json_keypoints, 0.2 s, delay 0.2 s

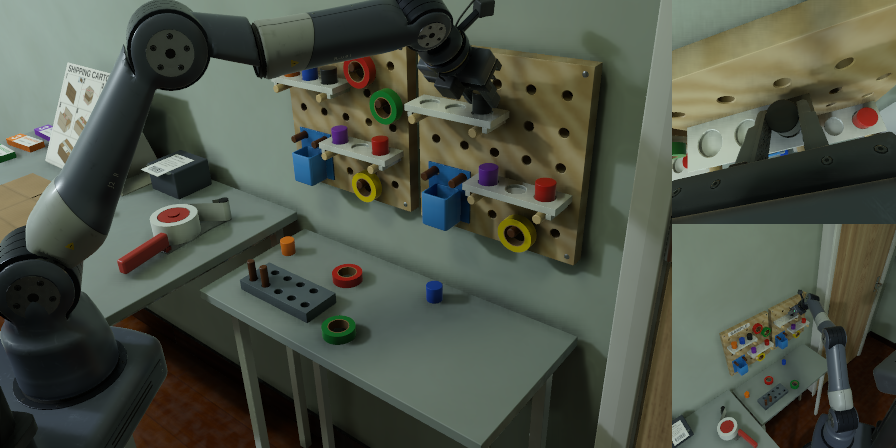R 451 -592 426, 60 -37 -71, -53 -85 0, 31. Camera -618 -588 793, 85 20 -48, 19 -98 -8
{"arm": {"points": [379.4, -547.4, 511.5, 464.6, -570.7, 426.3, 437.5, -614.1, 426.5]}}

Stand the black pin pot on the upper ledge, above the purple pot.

{"arm": {"points": [379.5, -547.6, 504.1, 456.4, -584.0, 418.9, 445.8, -601.0, 419.0]}}
